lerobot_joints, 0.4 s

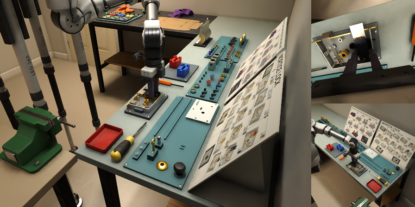R joints -64 103 102 130 88 72 117, 609 7 37, 0 0 -100, 2 100 0, 31. Torso joints 624. Camera 967 -723 529, -36 75 -56, 91 42 -2
{"j1.pos": -63.8, "j2.pos": 102.7, "j3.pos": 102.5, "j4.pos": 129.5, "j5.pos": 87.8, "j6.pos": 72.1, "j7.pos": 117.3, "grip.pos": 28, "t1.pos": 624.3}

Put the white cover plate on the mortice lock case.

{"j1.pos": -64.4, "j2.pos": 103.8, "j3.pos": 100.6, "j4.pos": 129.8, "j5.pos": 85.9, "j6.pos": 73.0, "j7.pos": 117.7, "grip.pos": 28, "t1.pos": 624.3}
